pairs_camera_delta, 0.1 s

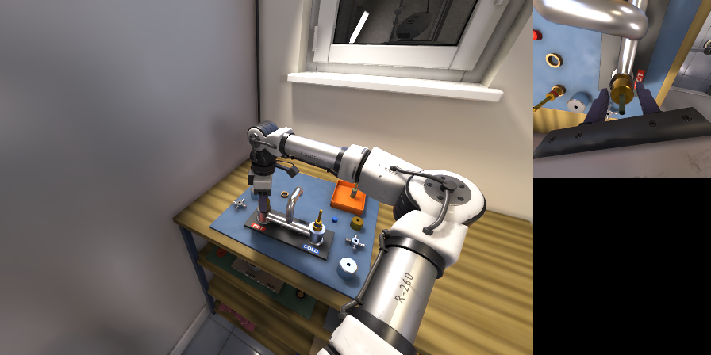R -8 78 634, 0 82 58, -7 58 -81, 47. Base. Camera 526, 0 -82 -58

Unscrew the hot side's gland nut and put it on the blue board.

position x=+0 y=+0 z=+0 rotation rx=+0.0 ry=+21.4 rz=+15.7 | base forward=+0 left=+0 turn_left=+0.0
